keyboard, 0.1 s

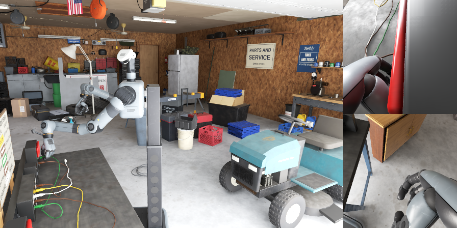R -732 471 1925, 43 89 -17, -90 42 -7, 11, tips 17 27 107, 26 65 109, 6 44 75, -13 40 67. L -857 675 1476, -42 91 -3, -76 -34 55, 0, tips 14 -35 107, 25 -55 109, 6 -45 64, -14 -43 57. Base. Camera 1597, 0 24 97, 100 -1 0

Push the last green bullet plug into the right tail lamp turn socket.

L> a2 r1
